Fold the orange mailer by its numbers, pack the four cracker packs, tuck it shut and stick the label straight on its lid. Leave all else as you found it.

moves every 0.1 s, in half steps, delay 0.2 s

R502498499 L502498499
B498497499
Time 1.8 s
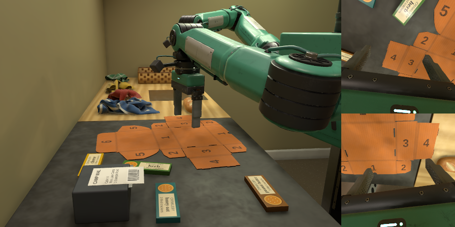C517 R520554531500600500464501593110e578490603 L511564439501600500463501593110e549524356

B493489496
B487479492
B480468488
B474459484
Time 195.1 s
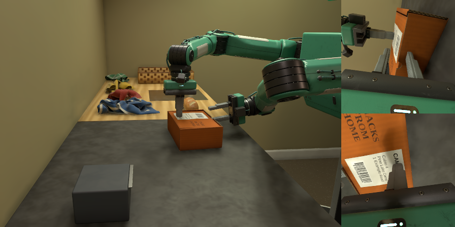C517 R510579504499600500402499480000e552516587 L537580509403514480514599502035e575533437

R543506507
R543506509
R543506507e501500516 L498498500
R543506507e502498514
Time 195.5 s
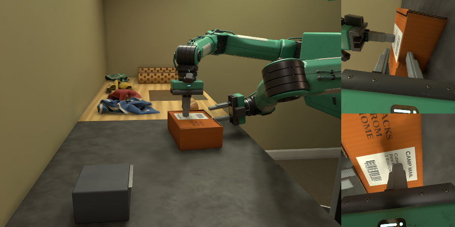C517 R516579505498600500402498481000e553516591 L537580509403514480514599502035e575533437

R541506507e502500514
R543506507e502502514
R543508507e500504510
R539504507e501502508
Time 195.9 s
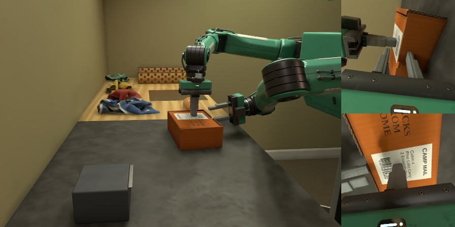C517 R524580506498600500402498480000e553515595 L537580509403514480514599502035e575533437

R530484505
R513460504501500496510
R497440516500500498508
R492438533500500498518 L506496499
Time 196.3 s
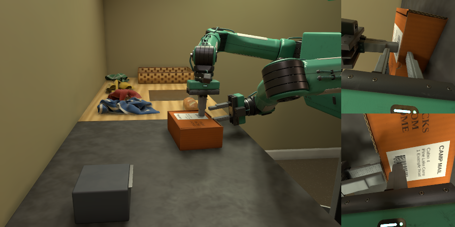C517 R531579508499600500402499480000e554513598 L537580509403514480514599502035e575533437

R484446560e514478551 L523488496
R478454583500500500516e519482568 L541478487500500498503
R476458595e522488575 L545468461502500486500
R476458593500500500515e524492573 L537460435504500474505
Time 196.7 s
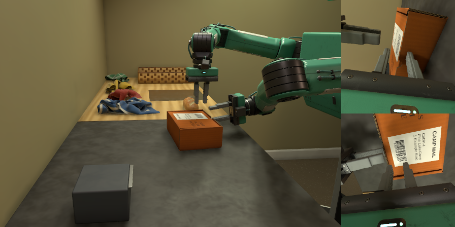C517 R529568515500600500402500480021e556508604 L538579508403514480514599502035e575533436

R475460591e525492567 L530456418507498469500
R477462587502500500509e526494561 L527458413508498465504
R481466576e522496548 L525458413508500465500
R486474557e516500535 L522458417506500466503
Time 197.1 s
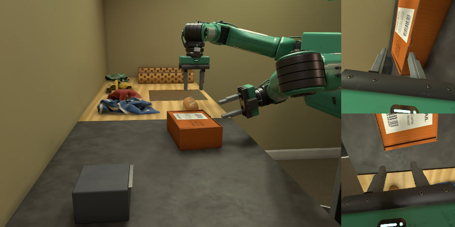C517 R523559534500600499402500480051e561506620 L546571497406530481529596505043e581527421

R493484531500500500500e508498515 L520466428505500470500
L515474448506500479500
L509486471504500488500
hold
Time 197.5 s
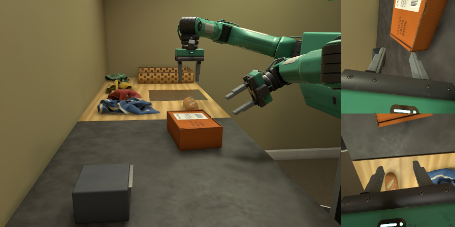C517 R520554547500600500402500480060e565505629 L551563480416552483551585510050e595518399

hold
hold
hold
hold
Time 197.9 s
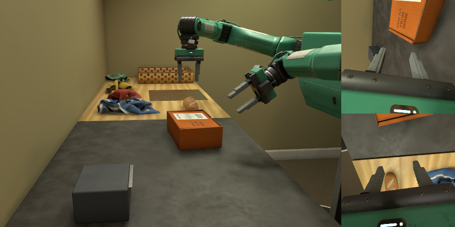C517 R520554547500600500402500480060e565505629 L551562477419557484556582511050e599517394

R502498498
R503498496
hold
hold
hold
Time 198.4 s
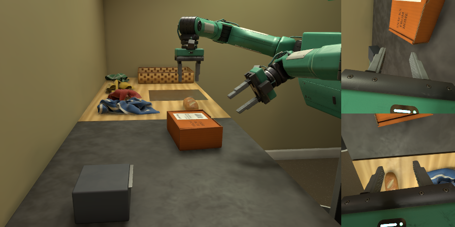C517 R520554546500600500402500480060e565505628 L551562477419557484556582511050e599517394

hold
hold
hold
hold
